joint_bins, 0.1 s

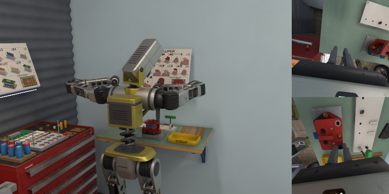R joints 95 20 -94 108 -87 86 167, 367 -18 124, 0 0 -100, 98 19 0, 16. L joints 108 78 -93 141 -84 93 -115, 300 263 181, 14 1 -99, 4 -100 0, 19. Torso joints 476. Base. Camera -1371 -723 651, 89 41 -20, 41 -91 -1

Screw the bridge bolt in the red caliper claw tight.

127 128 129 128 128 129 96 61 128 128 128 128 128 128 128 45 128 128 128 128
